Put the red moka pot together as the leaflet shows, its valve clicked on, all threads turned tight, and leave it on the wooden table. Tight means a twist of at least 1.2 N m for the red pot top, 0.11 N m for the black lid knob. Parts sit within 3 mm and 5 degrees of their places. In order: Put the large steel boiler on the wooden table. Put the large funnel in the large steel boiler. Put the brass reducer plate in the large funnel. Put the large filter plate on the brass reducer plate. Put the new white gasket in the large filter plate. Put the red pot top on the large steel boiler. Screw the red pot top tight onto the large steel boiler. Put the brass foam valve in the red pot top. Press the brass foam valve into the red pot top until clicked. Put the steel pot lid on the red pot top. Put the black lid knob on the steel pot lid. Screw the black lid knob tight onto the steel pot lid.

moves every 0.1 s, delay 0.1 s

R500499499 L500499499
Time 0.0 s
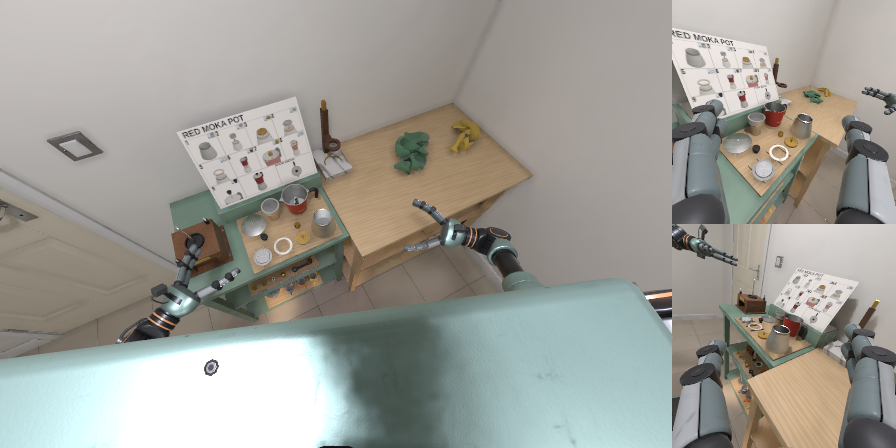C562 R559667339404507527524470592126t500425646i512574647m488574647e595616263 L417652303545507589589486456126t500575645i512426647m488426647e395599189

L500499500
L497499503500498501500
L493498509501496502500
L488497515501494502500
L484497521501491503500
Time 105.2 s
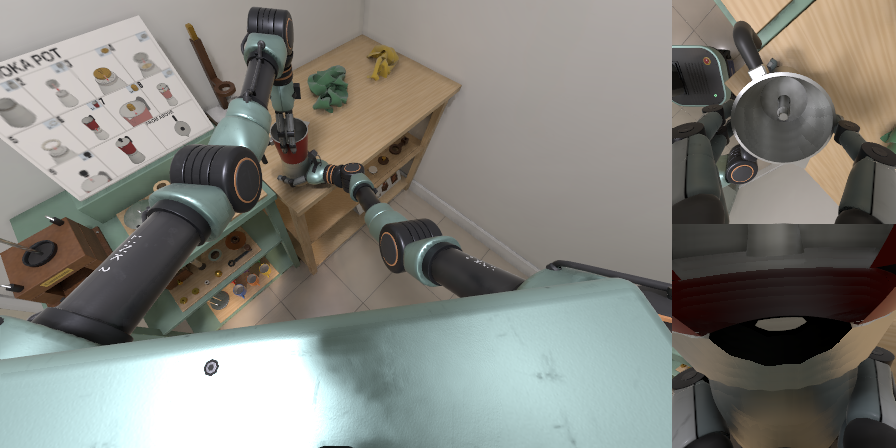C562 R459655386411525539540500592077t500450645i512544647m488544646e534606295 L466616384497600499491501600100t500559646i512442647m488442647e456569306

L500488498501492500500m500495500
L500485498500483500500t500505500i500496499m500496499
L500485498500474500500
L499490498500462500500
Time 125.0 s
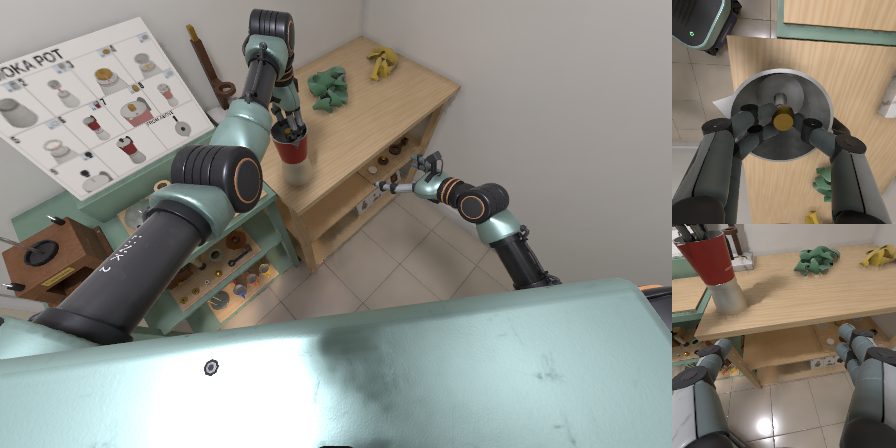C562 R540627359446545571580501560118t500432645i512567646m488567646e601614245 L465616386496600502430495571012t500516644i512485645m488490644e455570307

L498512498499500501500t500475487i500521492m500509497
L497507497
Lt500477488i500524490m500509496
hold
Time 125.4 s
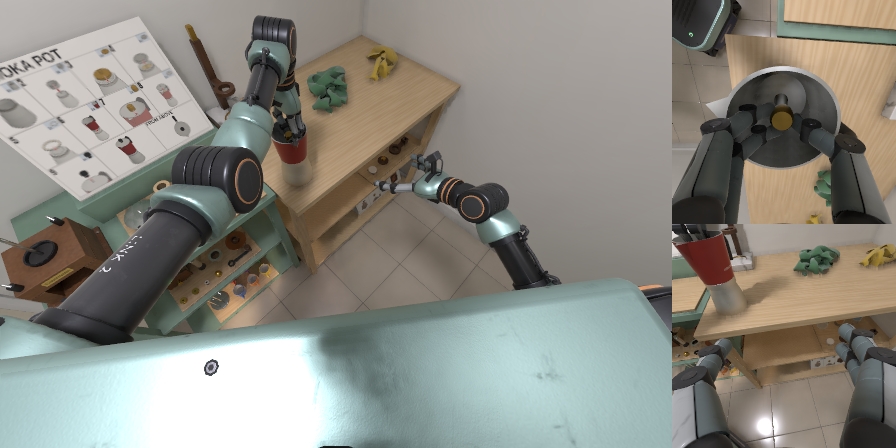C562 R540627359446545571580501560118t500432645i512567646m488567646e600614244 L465619385495600501430495571009t500514643i512483645m488493643e455570306

L497505497
L497503497
L497500497
L497497497
L497496497
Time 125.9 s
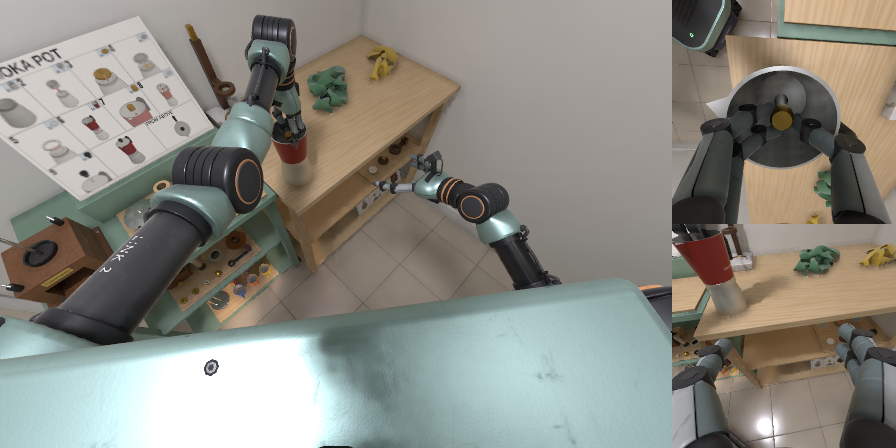C562 R540627358446545571580501560118t500432645i512567646m488567646e601614244 L465618385495600501430496571009t500514644i512483646m488493643e455570306

L498496498t500479490i500523491m500508497
L499496498t500485494i500519493m500503499
Lt500482492i500521491m500506497
Lt500480490i500524490m500509496
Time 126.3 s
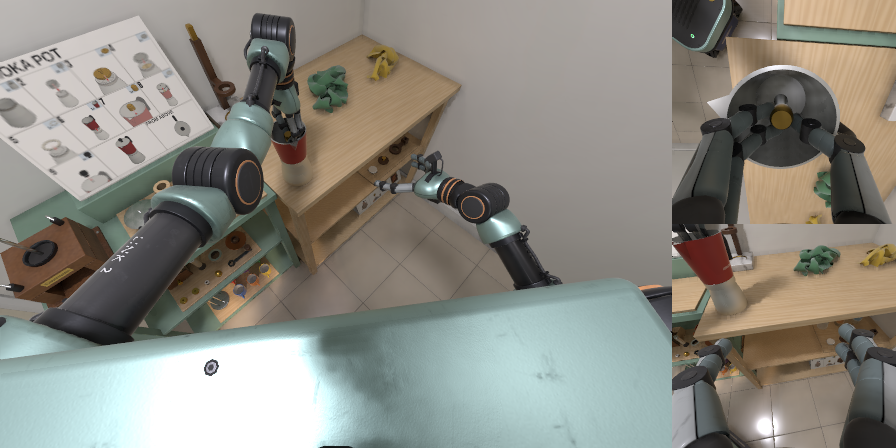C562 R540627358446545571580501560118t500432645i512567646m488567646e601613244 L465618384495600501430496571010t500514644i512482646m488492644e456570306

Lt500477488i500525489m500511495
L499498498i500526488
L499499498t500482491i500520492m500509496
Lt500494498i500507498m500503499
Lt500501500i500499500m500499500
Lt500502500i500498500m500498500
Lt500503500i500497500m500497500
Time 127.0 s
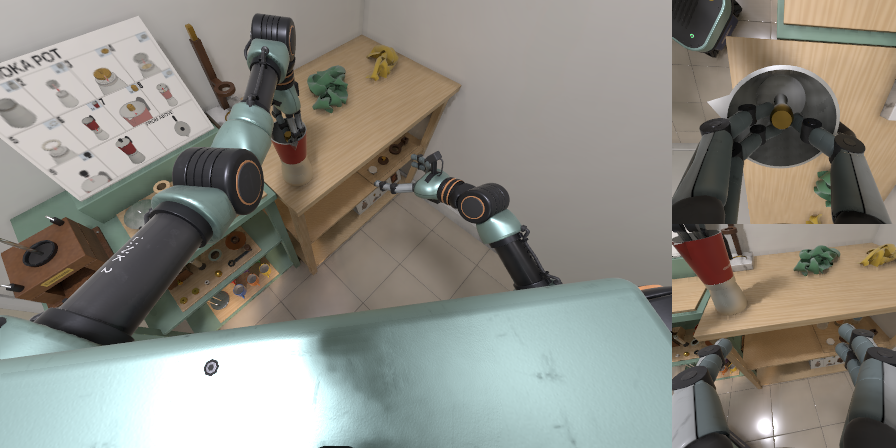C562 R540627358446545571580501560118t500432645i512567646m488567646e601614244 L465618385495600501430496571014t500516644i512480647m488491644e456570306

hold
Lt500501500
hold
hold
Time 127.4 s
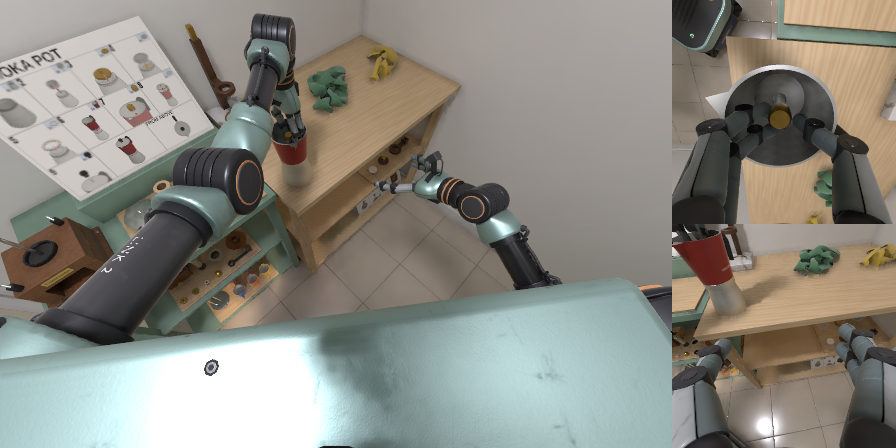C562 R540627358446545571580501560118t500432645i512567646m488567646e601614244 L465618385495600501430496571018t500518644i512478647m488488645e456570306

L498498498500501498500i500501499m500500499
L498497498500502497500
L497495498500502497500i500502499
L497495498500502497500
hold
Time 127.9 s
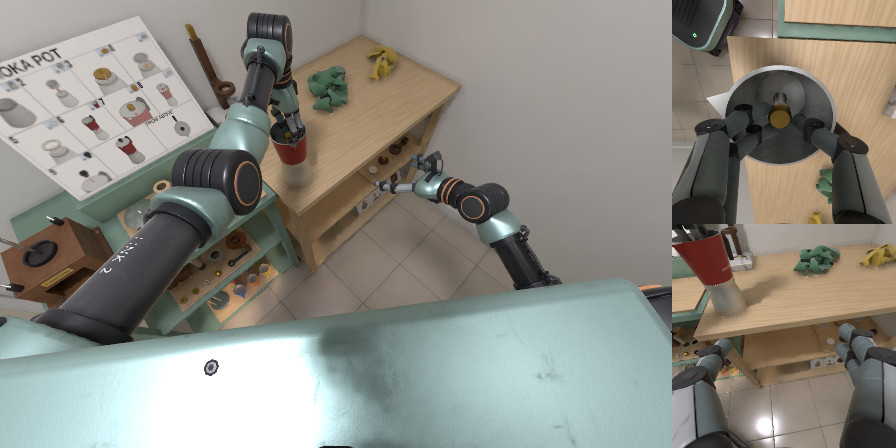C562 R540627358446545571580501560118t500432645i512567646m488567646e601614244 L465617384499600501432498573018t500518644i512478646m488487644e454571306

L499498498i500502500m500502500
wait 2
Lm500502499
hold
Lm500502499
hold
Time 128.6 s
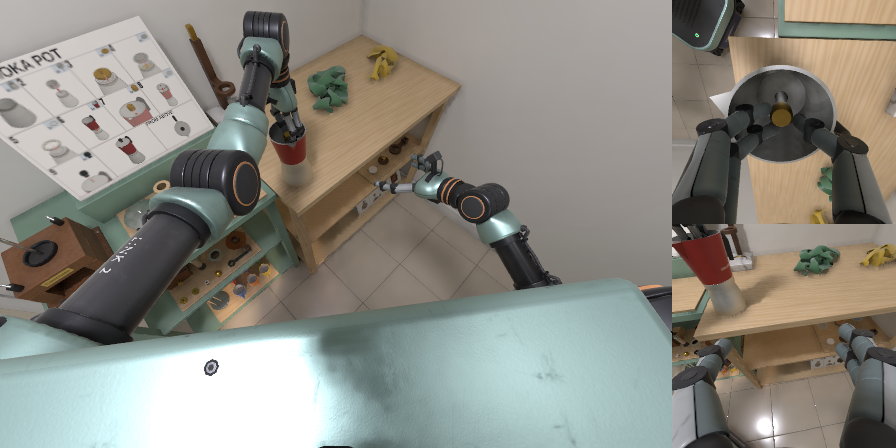C562 R540627358446545571580501560118t500432645i512567646m488567646e601614244 L465617384500600501432499574017t500518644i512479646m488489644e454571306

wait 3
Lm500502499
hold
hold
L500499498t500502500i500499500m500500499
L501498497m500499500
L501495497t500501500i500498500
L500492498
L498490498
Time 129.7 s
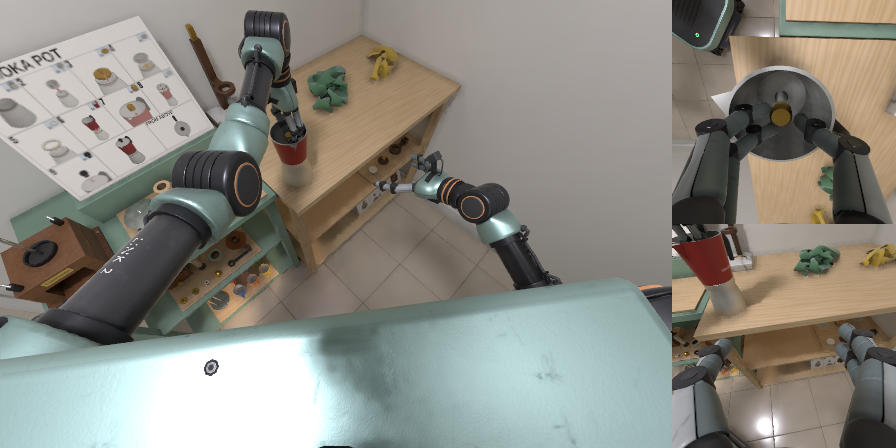C562 R540627358446545571580501560118t500432645i512567646m488567646e601614244 L466616384500600501432499574020t500519644i512477646m488487644e455571306

L498490497t500501500i500502500m500495501
L496492497t500502500i500501500m500493501
L496494497t500503501m500493502
L496497497m500495502
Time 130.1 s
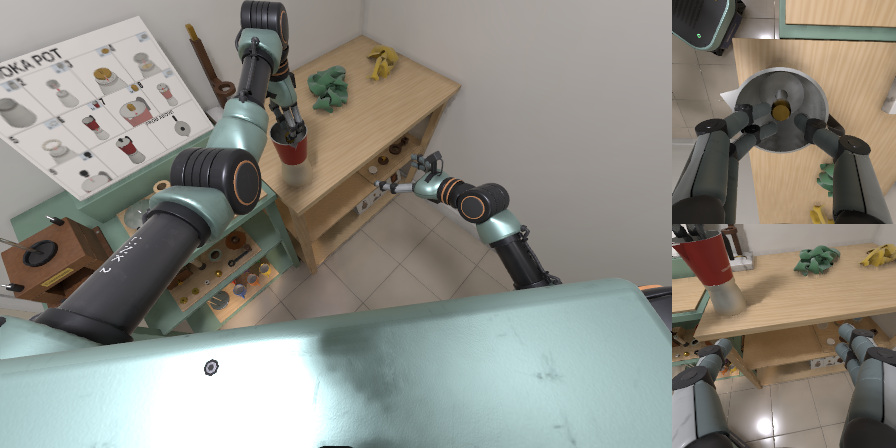C562 R540627358446545571580501560118t500432645i512567646m488567646e601614244 L465612384500600501432499574022t500520644i512478646m488484645e455571306

L498498498m500497501
Lt500501500
Lt500496500i500503500m500504500
Li500504500
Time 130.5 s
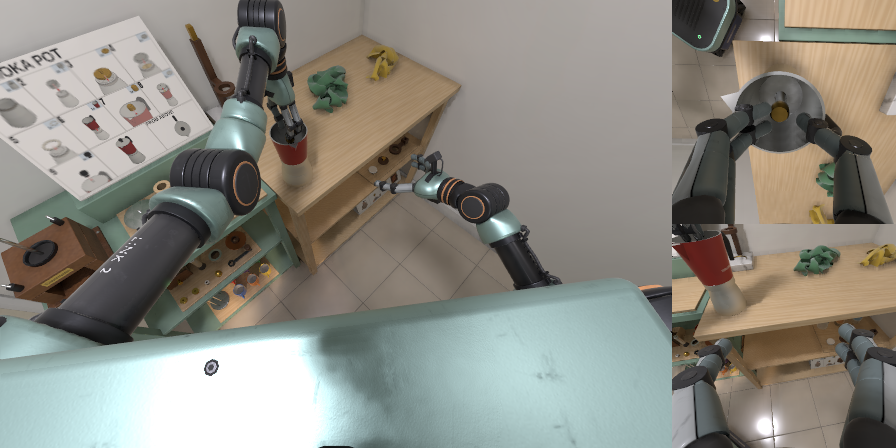C562 R540627358446545571580501560118t500432645i512567646m488567646e601614244 L464612384500600501432499574027t500522645i512478646m488479646e454571306

Lt500496500i500504500
Lt500495500i500504500m500505500
Li500504500m500505500
Lt500496500i500504500m500505500
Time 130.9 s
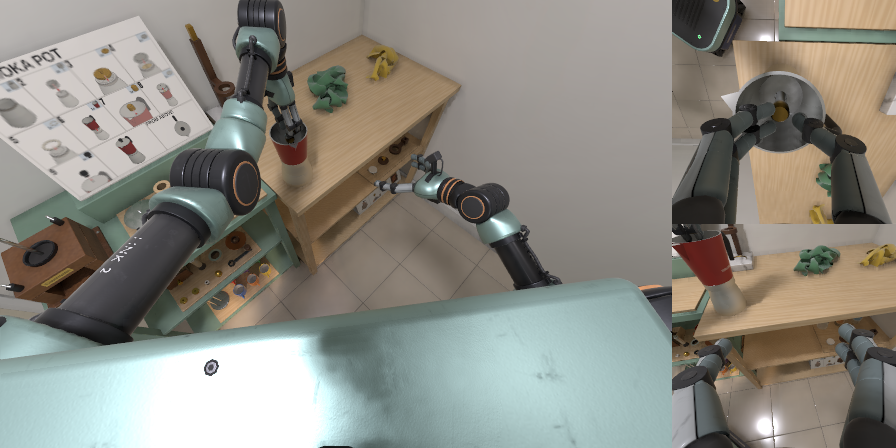C562 R540627358446545571580501560118t500432645i512567646m488567646e601614244 L464612384500600501432499574014t500516645i512483646m488486647e454571306

Lt500496500i500504500m500505500
Lt500496500i500504500m500505500
Lt500496500i500504500m500505500
Lt500496500i500504500m500505500
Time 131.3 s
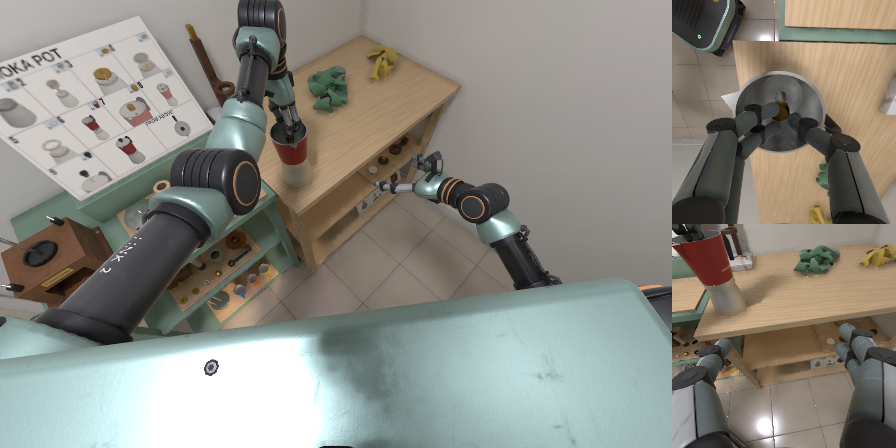C562 R540627358446545571580501560118t500432645i512567646m488567646e601614244 L464612384500600501432499574006t500512645i512487646m488490647e454571306

Lt500496500i500504500m500505500
Lt500496500i500504500
Lt500496500i500505500
Li500505500
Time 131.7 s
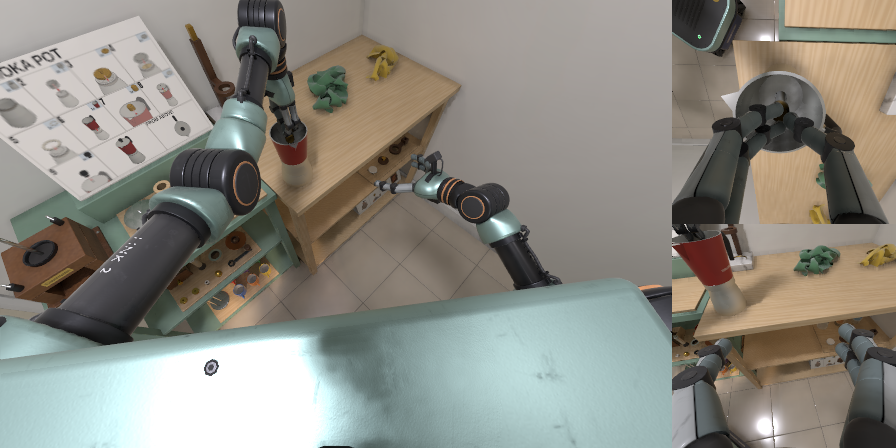C562 R540627358446545571580501560118t500432645i512567646m488567646e601614244 L464612384500600501432499574000t500507645i512492646m488495647e454571306

Lt500497499i500502499m500503499
Lt500488494i500508496m500510495
Lt500480489i500514493m500516492
Lt500478486i500517491m500518490
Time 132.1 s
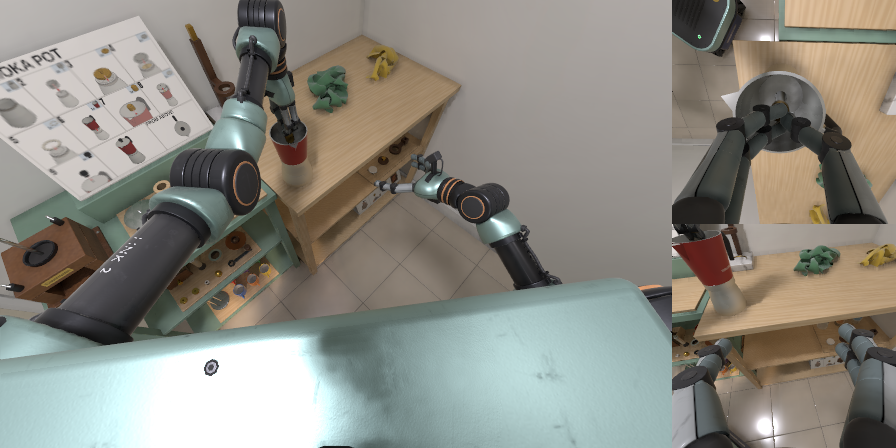C562 R540627358446545571580501560118t500432645i512567646m488567646e601614244 L464612384500600501432499574000t500504644i512496645m488497646e454571306

Lt500485492i500511495m500513494
Lt500494496i500504498m500506497
Lt500500499i500499500m500501499
Lt500502500i500497501m500499500
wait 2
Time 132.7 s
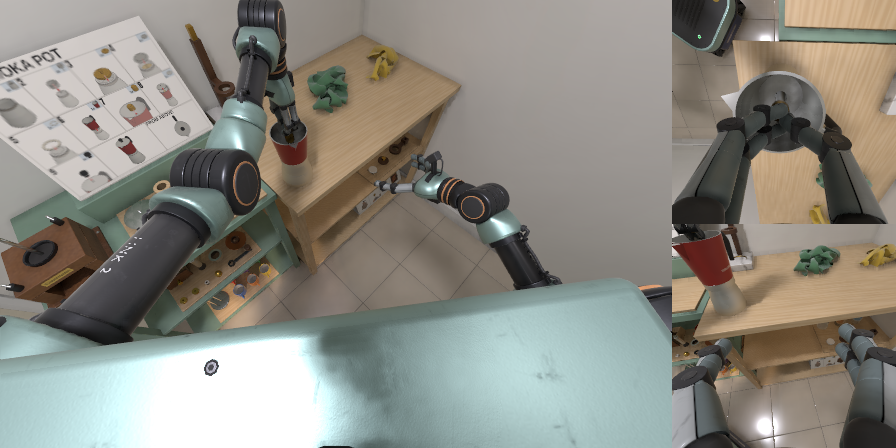C562 R540627358446545571580501560118t500432645i512567646m488567646e601614244 L464612384500600501432499574000t500504644i512495646m488497646e454571306

hold
hold
Li500501500
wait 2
L500501498499500500500
L500504498499499500500
L500504498
L499505498
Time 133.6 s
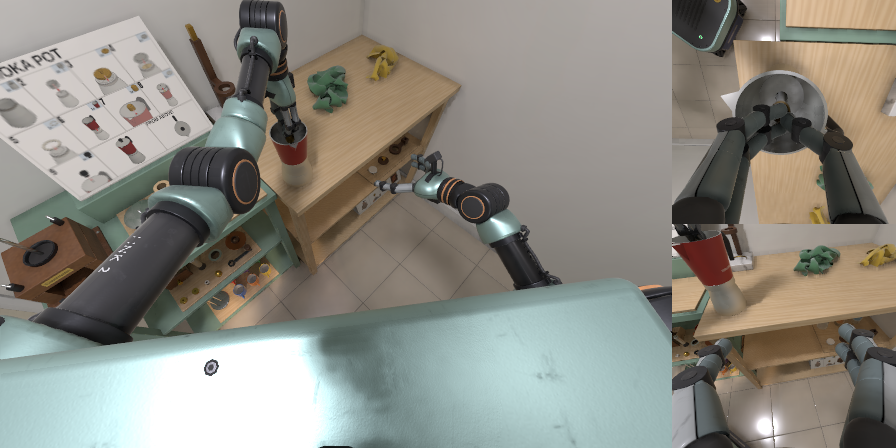C562 R540627358446545571580501560118t500432645i512567646m488567646e601614244 L465613384500600500432500573000t500505644i512496646m488497646e454570306

L499507498
L499508498t500495498i500503499m500503499
L499510498t500485492i500510495m500511495
L499509498t500476485i500517491m500518490
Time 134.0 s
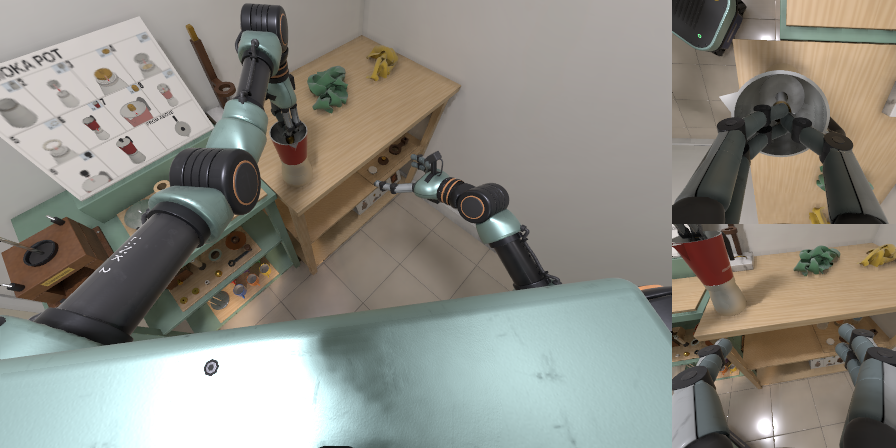C562 R540627359446545571580501560118t500432645i512567646m488567646e601614245 L465614384500600500432500573000t500504644i512497645m488498645e454571306

Lt500477485i500517491m500518490
Lt500478486m500518490
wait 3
L497503499
L497499499t500480487
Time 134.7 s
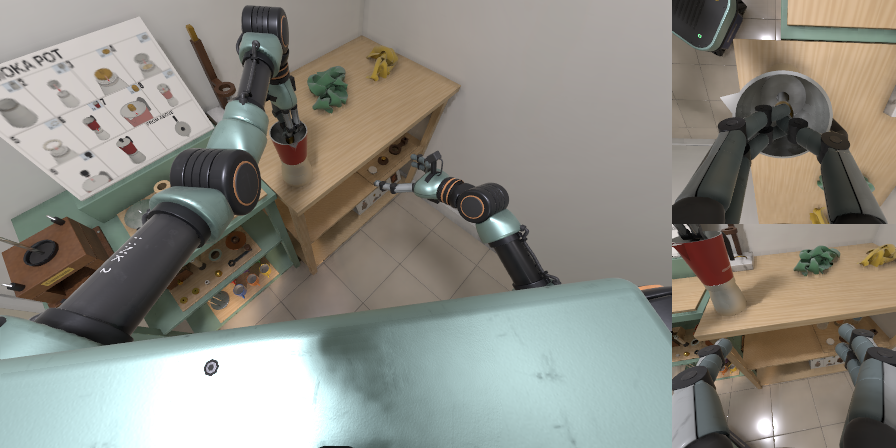C562 R540627359446545571580501560118t500432645i512567646m488567646e601614245 L465614384500600500432500573000t500500642i512498644m488499644e454571307

L497496499500500500500
L498494498501501500500m500517491
Lt500490493i500507495m500508495
Lt500508500i500492500m500492500
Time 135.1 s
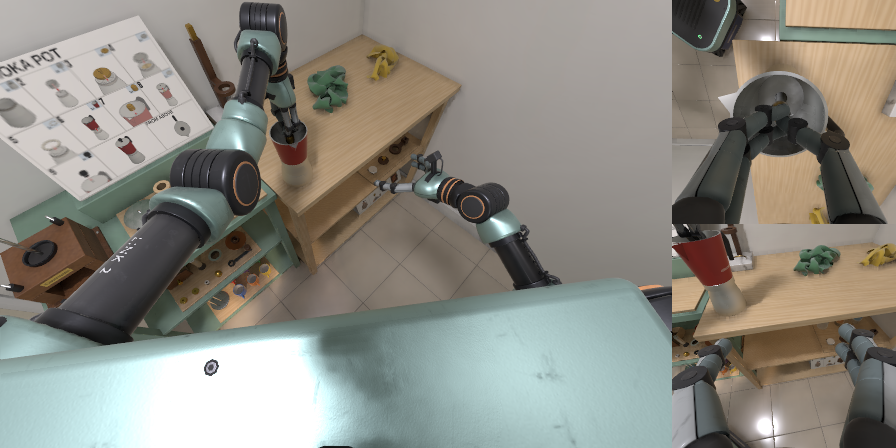C562 R540627358446545571580501560118t500432645i512567646m488567646e601614244 L465613383500600501432499574000t500500642i512498644m488499644e455572305

Lt500520503i500482502m500480502
Lt500521503i500482503m500482502
Lt500516503m500485502
hold
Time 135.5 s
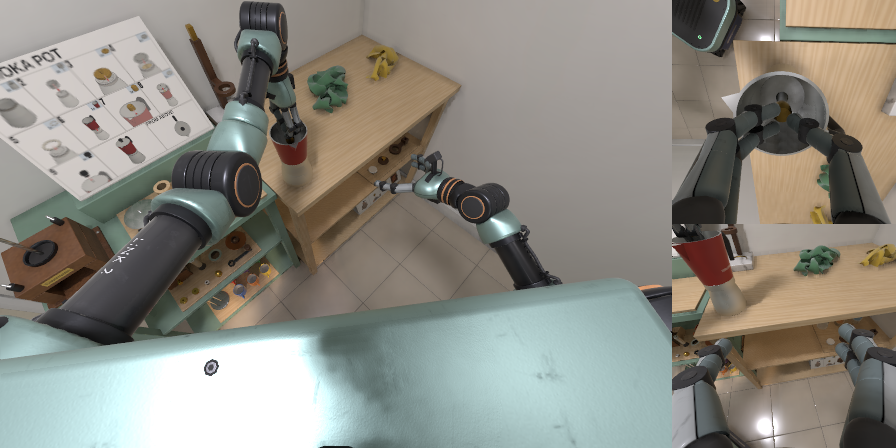C562 R540627358446545571580501560118t500432645i512567646m488567646e601614244 L465613383500600501432499574019t500519645i512482646m488483646e455572306

Li500497500
hold
hold
hold
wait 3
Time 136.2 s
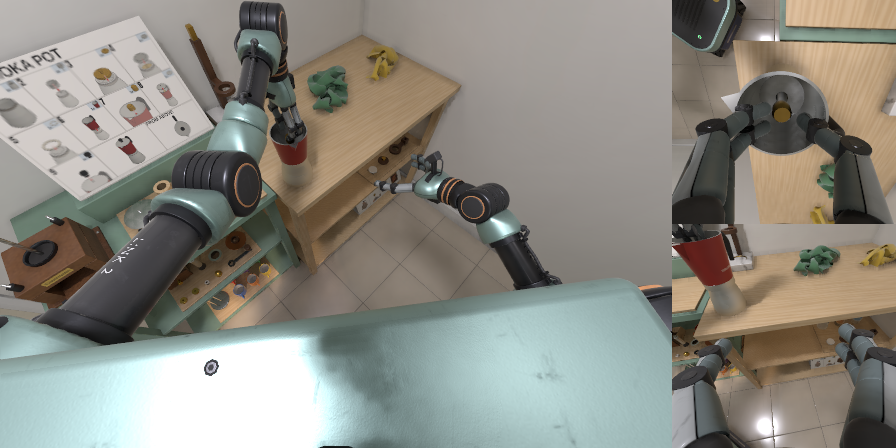C562 R540627358446545571580501560118t500432645i512567646m488567646e601614244 L465613383500600501432499574028t500523645i512478646m488478647e455572306

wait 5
L499503498t500498500i500501500m500501500
L500508499500499500500t500493498i500505499m500505499
L500511499t500497500i500502500m500502500
L499509499500499499500t500501500
L499505498
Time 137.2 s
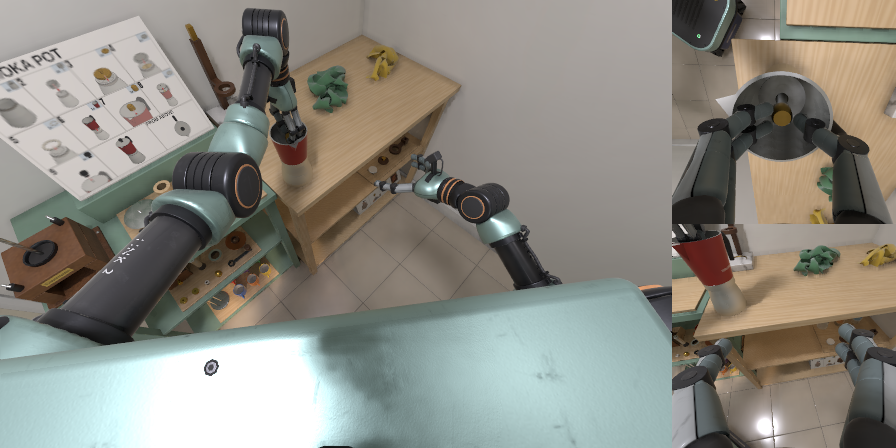C562 R540627358446545571580501560118t500432645i512567646m488567646e601614244 L465617383500600500432500573021t500519645i512481646m488481646e454573305

L499501498500500500500m500499500
Li500499500
Lt500496500i500504500m500504500
hold
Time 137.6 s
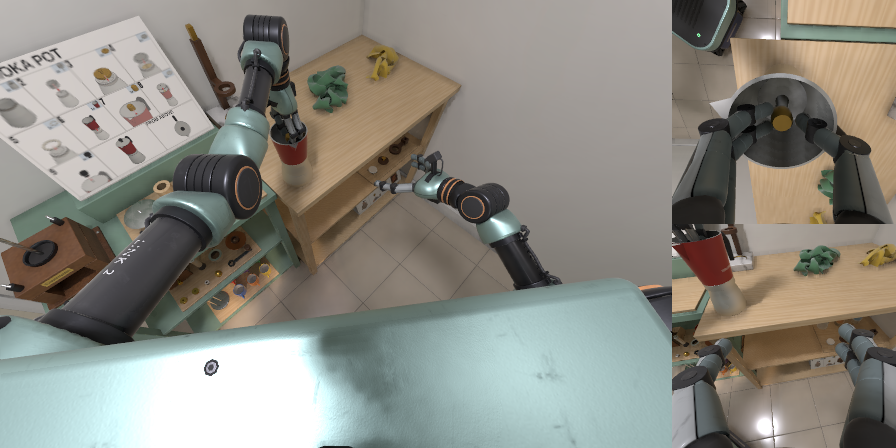C562 R540627358446545571580501560118t500432645i512567646m488567646e601614244 L465618383500600500431500573024t500521645i512480646m488480646e454573305

Lt500496500i500504500
Lt500499500i500501500m500501500
Lt500490496i500508497m500508497
Lt500480491i500516494m500516494
Lt500474486i500521491m500521491
L499497499
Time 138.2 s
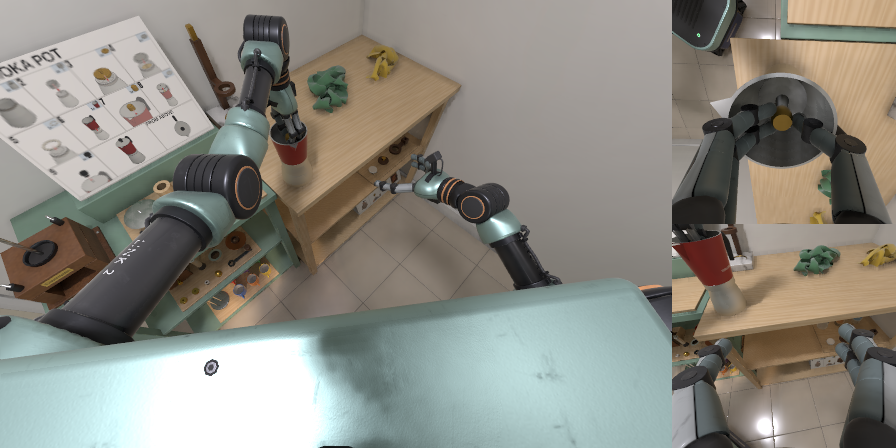C562 R540627358446545571580501560118t500432645i512567646m488567646e601614244 L465618383500600500431500573015t500516644i512484646m488484646e454573305

Lt500475487i500521491m500521491
hold
L499496498
hold
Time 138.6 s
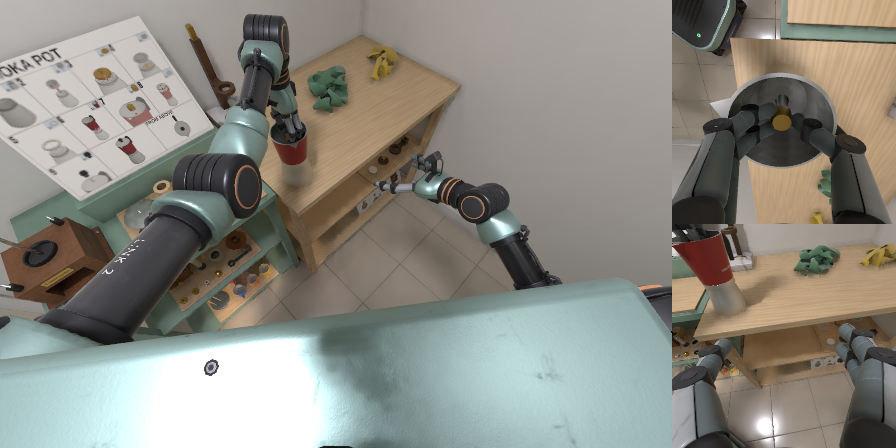C562 R540627358446545571580501560118t500432645i512567646m488567646e601614244 L465618383500600500431500573014t500516644i512484646m488484646e454573305

hold
hold
L499499498
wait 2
L499498498
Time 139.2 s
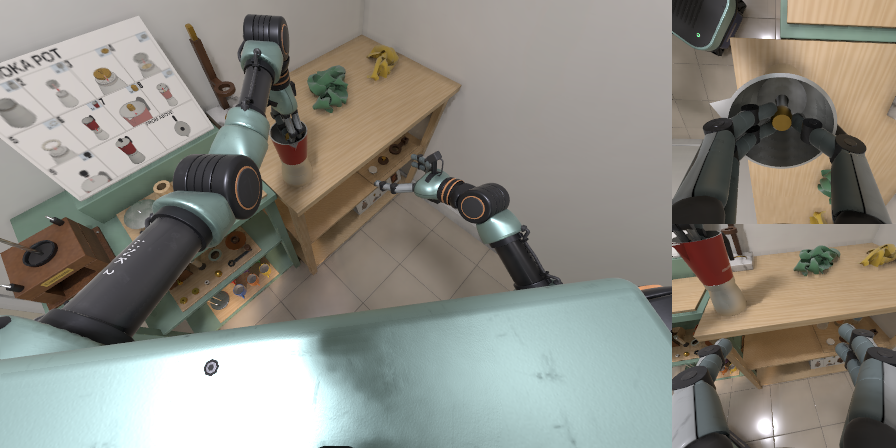C562 R540627358446545571580501560118t500432645i512567646m488567646e601613244 L465618383500600500432500573014t500516644i512484646m488484646e454573305

Lt500478489i500519492m500519492
Lt500490496i500509497m500509497
Lt500501500i500499500m500499500
Lt500502500i500498500m500498500
L499498499t500502500i500497500m500497500
Lt500502500
hold
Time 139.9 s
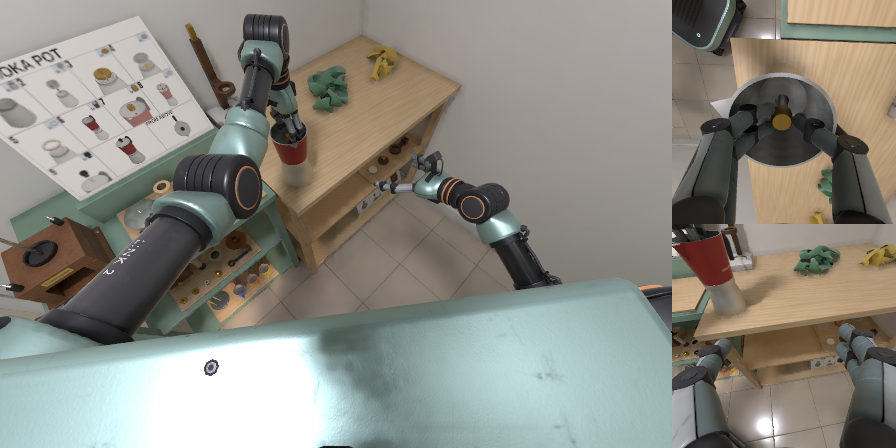C562 R540627358446545571580501560118t500432645i512567646m488567646e601614244 L465617384500600500431500573020t500518644i512481647m488481647e454572305

L499499498t500500499
hold
L499492498t500499500
L499481498
L499477498t500501501i500499500m500499500
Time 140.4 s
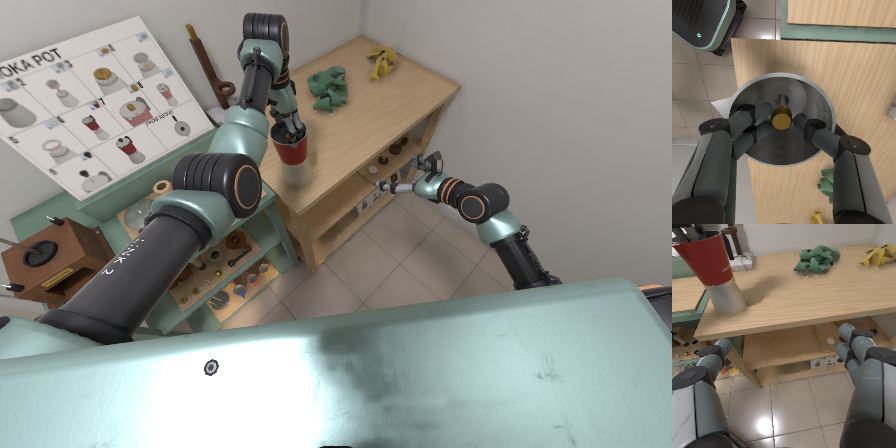C562 R540627358446545571580501560118t500432645i512567646m488567646e601614244 L465615383500600500431500573021t500519644i512480646m488481647e454571306

L497482498t500502501
L490485500502498498500t500503501
L481485501504495496500t500503501i500498500m500498500
L467491502507492493500t500511500i500490500m500490500
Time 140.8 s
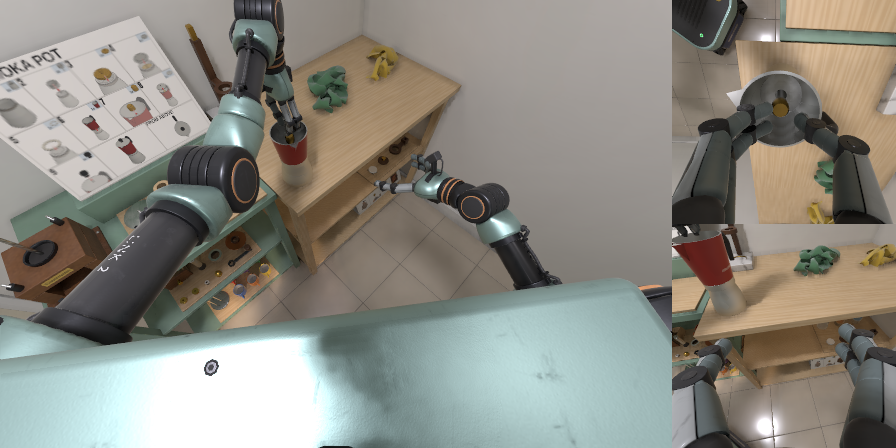C562 R540627358446545571580501560118t500432645i512567646m488567646e601614244 L463608384501600502431499572023t500520645i512480647m488480647e453570306

L453497503510489491500t500519500i500482500m500482500
L444504501511486490500t500525500i500476500m500476500
L441508498511485491500t500527500i500473500m500473500
L440511494510486493500t500527500i500472500m500472500
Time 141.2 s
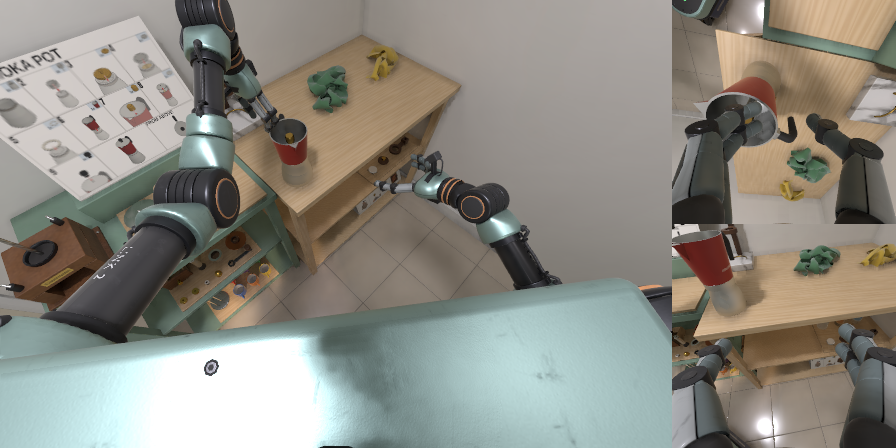C562 R540627358446545571580501560118t500432645i512567646m488567646e601614244 L445607385512598516420500560057t500538646i512464647m488464647e441582303

L439513490510486494500
L443514486507487495500t500511499i500489499m500489499
L447514484505488497500
L448514482502488499500t500502500
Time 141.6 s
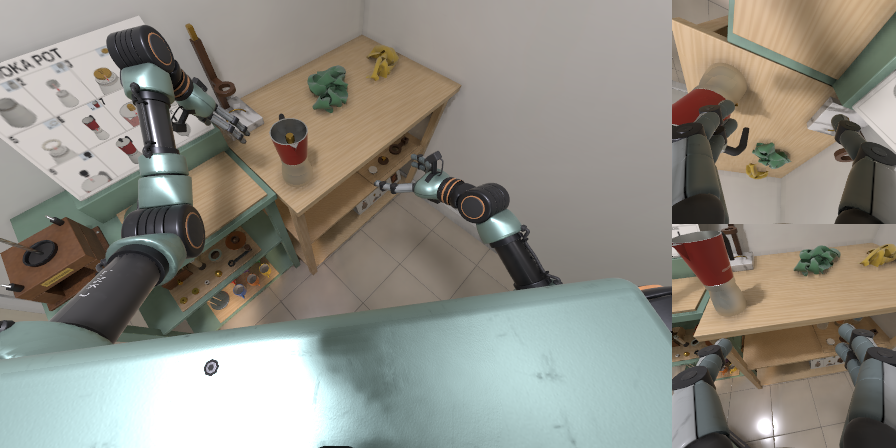C562 R540627358446545571580501560118t500432645i512567646m488567646e602614244 L417613381515593533408501540110t500564645i512437647m488437647e419596291

L446516479500487500500
L448517476498487500500
L448519473497487500500
L450519472495488501500
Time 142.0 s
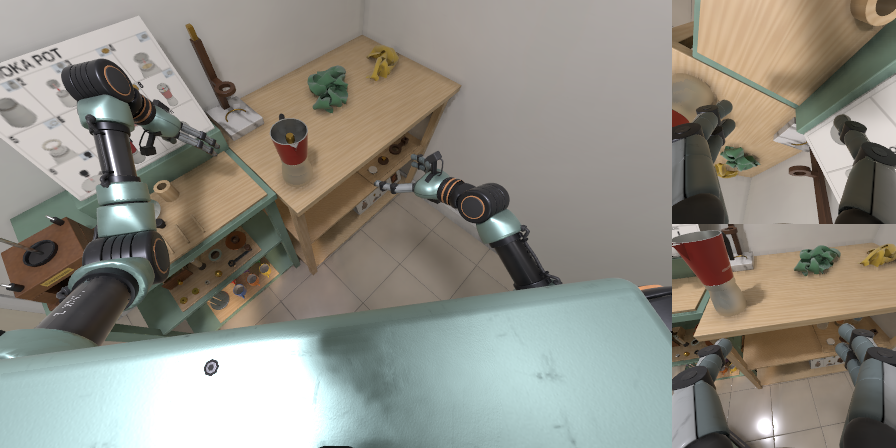C562 R540627358446545571580501560118t500432645i512567646m488567646e601614244 L394621372509593535402502521113t500566646i512436647m488436647e403600280

L454518472493489501500
L455519470490489501500
L455521468489489501500
L457523467488489501500
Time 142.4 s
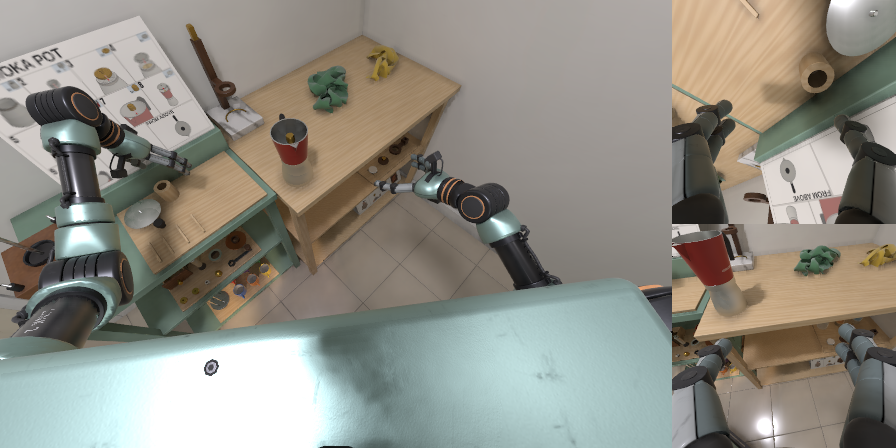C562 R540627359446545571580501560118t500432645i512567646m488567646e601614244 L374629360503597524400502504113t500566646i512436647m488436647e393598272

L457524465487490501500
L462524468487491500500
L470525473489493500500
L480522481492495501500
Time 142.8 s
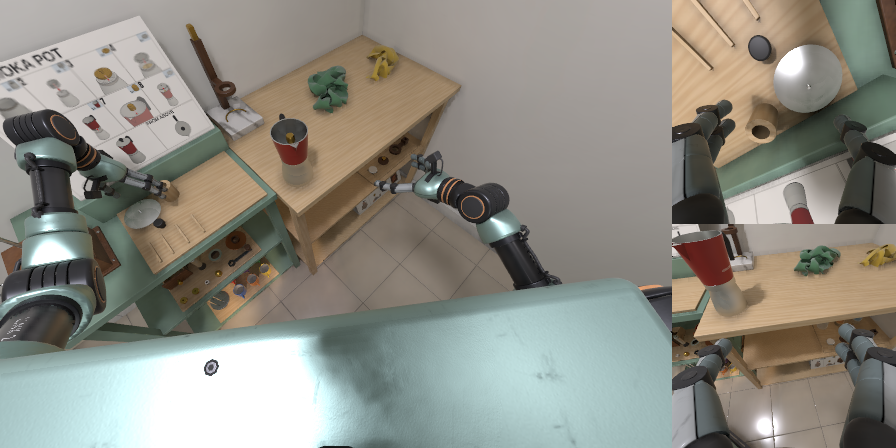C562 R540627359446545571580501560118t500432645i512567646m488567646e602614244 L358639347501600508400501491113t500566646i512436647m488436647e389596270

L489517489496497501500
L496510495498499500500
L499505497
hold
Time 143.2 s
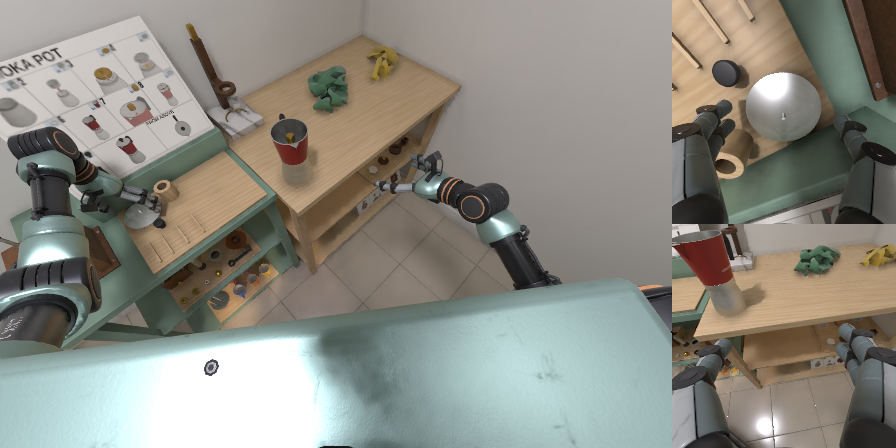C562 R540627359446545571580501560118t500432645i512567646m488567646e602614244 L352648341501600500401501486113t500566646i512436647m488436647e388595271

hold
hold
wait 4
L502499500
hold
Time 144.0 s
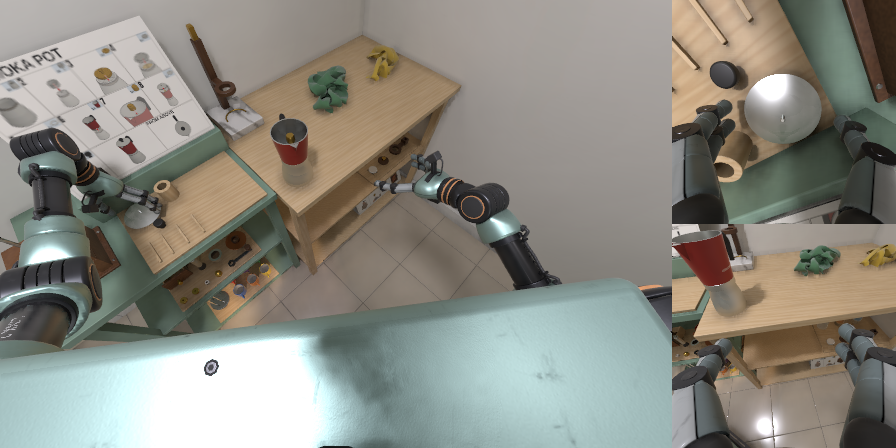C562 R540627359446545571580501560118t500432645i512567646m488567646e602614244 L352648341500600500401500486113t500566646i512436647m488436647e389595271

L502498500
L501498500
hold
hold
L500498500
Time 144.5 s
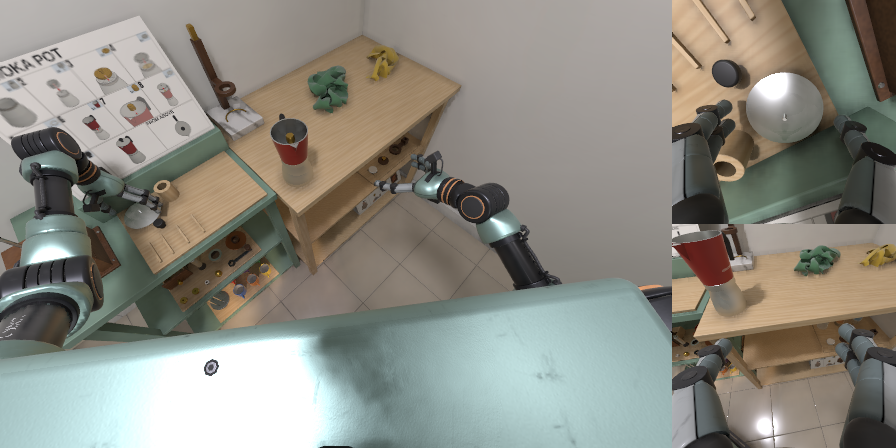C562 R540627359446545571580501560118t500432645i512567646m488567646e602614244 L352648341500600500401500486113t500566646i512436647m488436647e389595271

L500497501
L499497502
L499498502
L499499502
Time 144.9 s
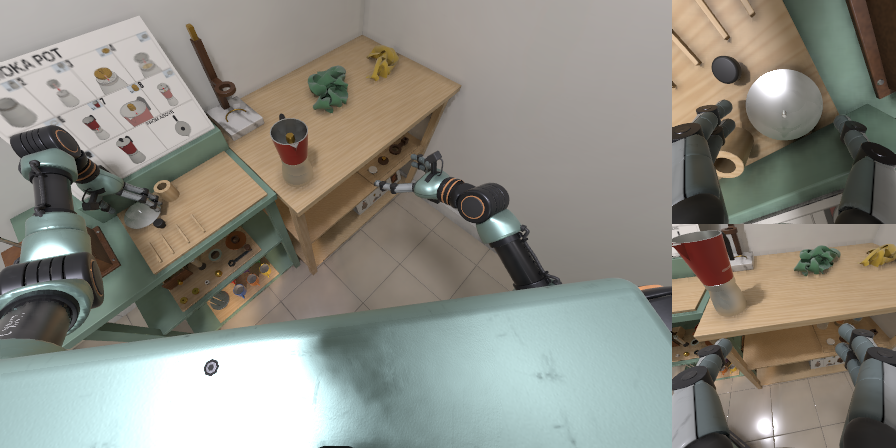C562 R540627359446545571580501560118t500432645i512567646m488567646e602614244 L352647342501600500401501486113t500566646i512436647m488436647e389594272

hold
L500500499
hold
hold
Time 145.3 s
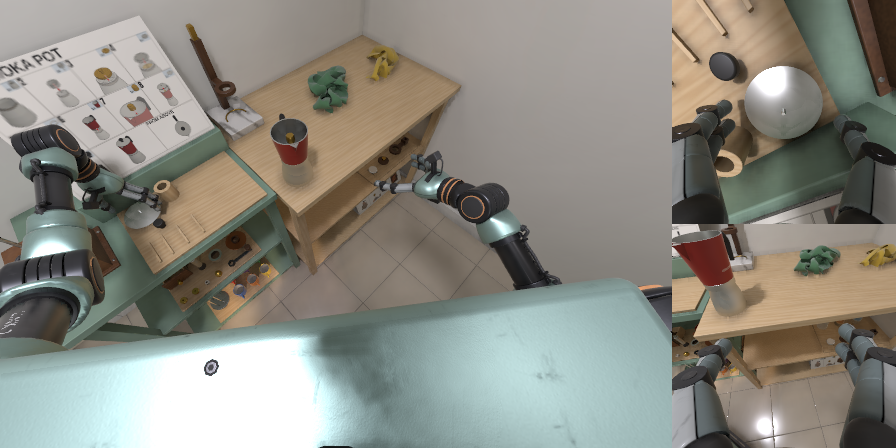C562 R540627359446545571580501560118t500432645i512567646m488567646e602614244 L351648343501600500401500486113t500566646i512436647m488436647e389593273

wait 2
L501502499500499500500
L500507498
L500513498501499500500
L500517498
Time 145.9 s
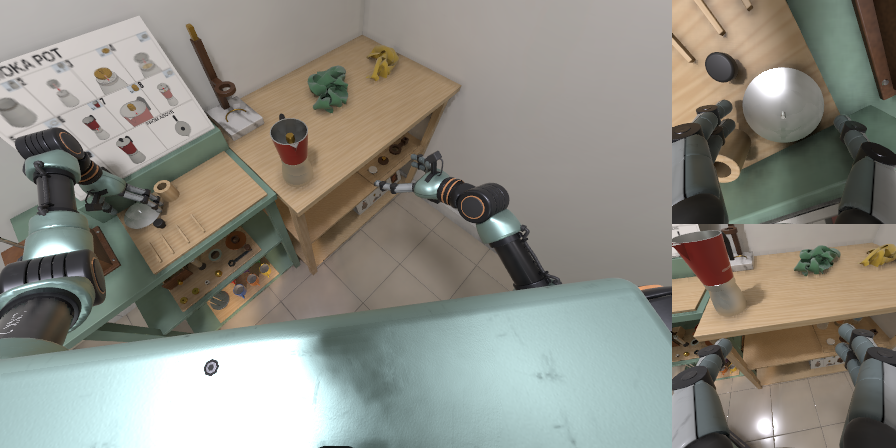C562 R540627359446545571580501560118t500432645i512567646m488567646e601614244 L351651343501600500401501485113t500566646i512436647m488436647e390594273

L501513498
L501507499
hold
hold
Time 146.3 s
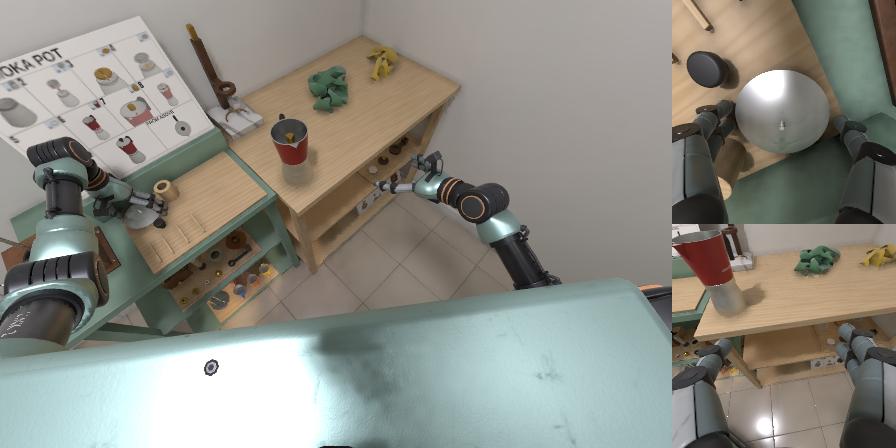C562 R540627359446545571580501560118t500432645i512567646m488567646e601614245 L351655343500600501401500485113t500566646i512436646m488436647e390595273

Lt500499500
Lt500494500i500505500m500504500
Lm500505500
Li500506500m500506500
Lt500496500i500506500m500506500
Li500506500m500506500
Lt500497500i500506500
Lt500496501
Lt500495501m500503501
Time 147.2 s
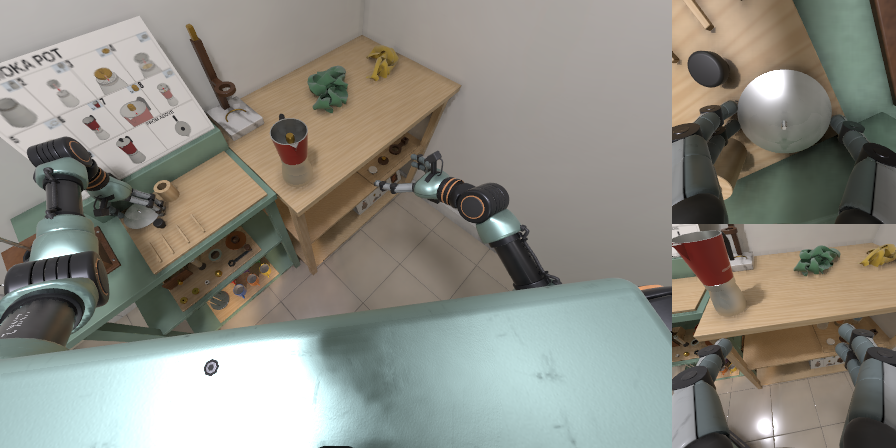C562 R540627359446545571580501560118t500432645i512567646m488567646e601614245 L351654343500600501401500485100t500561645i512444646m488443646e390595273

Lt500498501i500504501m500503501
Lt500494501i500506501m500506501
Lt500493501i500508501m500508501
L500498499i500507501
L500493499t500492501i500508501m500508501
L500487499
L501485498
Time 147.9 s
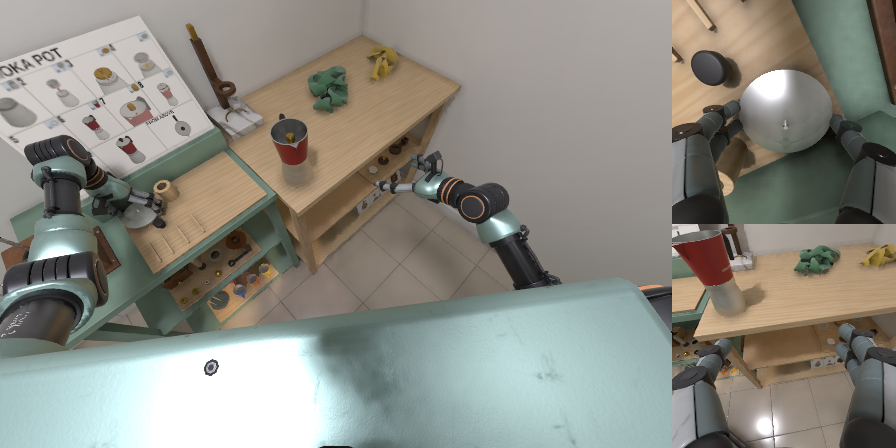C562 R540627359446546571580501560118t500432645i512567646m488567646e602614244 L351653342501600501401501485098t500561645i512445646m488445647e390595272

L501489498
hold
hold
hold
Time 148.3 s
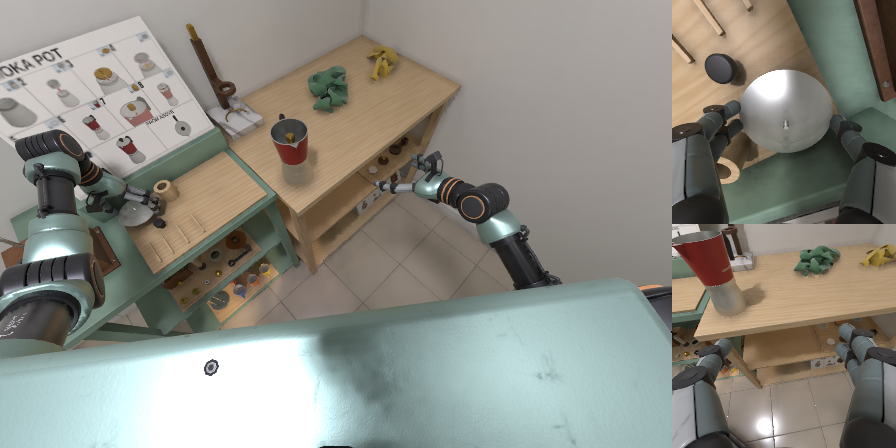C562 R540627359446545571580501560118t500432645i512567646m488567646e602614244 L351650342501600501401501485098t500561645i512446646m488446647e389594272

L501492500
L503485501
L509476504503499501500
L518471508506498501500
